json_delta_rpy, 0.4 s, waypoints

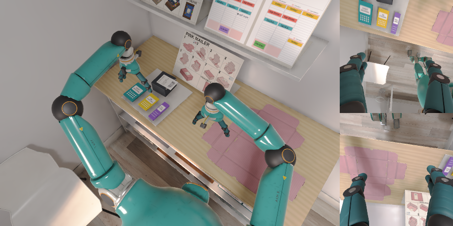R 433 75 315, 0 0 -100, 0 100 0, 126, tips 0 -75 146, 12 74 147, -12 74 147. L 422 439 417, 0 0 -100, 0 -100 0, 126, tips 0 75 145, 12 -74 147, -12 -74 147. Base. Camera -33 -96 1190, 43 35 -84, 51 -85 -9

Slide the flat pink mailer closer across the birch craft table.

{"right": {"position": {"x": 0.0, "y": -0.1, "z": 1.0}, "rotation": {"roll": 0.0, "pitch": -0.1, "yaw": 0.0}}, "left": {"position": {"x": -0.1, "y": 0.0, "z": 1.1}, "rotation": {"roll": 0.0, "pitch": -0.1, "yaw": 0.0}}, "base": {"forward": -30.9, "left": -7.6, "turn_left": -6.3}}
